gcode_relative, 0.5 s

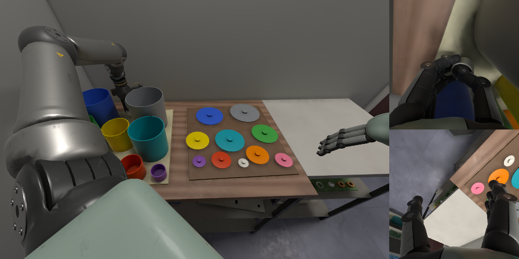R 545 -127 235, 0 0 -100, 0 100 0, 126, tips 0 -75 145, 23 74 147, 0 74 147, -23 74 147. L 392 752 54, -1 0 -100, -44 -90 1, 0, tips 0 4 142, 23 3 143, 0 -9 147, -23 0 143. Base. Head 40 45. Camera 117 55 561, 54 45 -71, 64 -77 0

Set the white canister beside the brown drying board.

T2 G91 G1 X-1.0 Y0.4 Z102.3
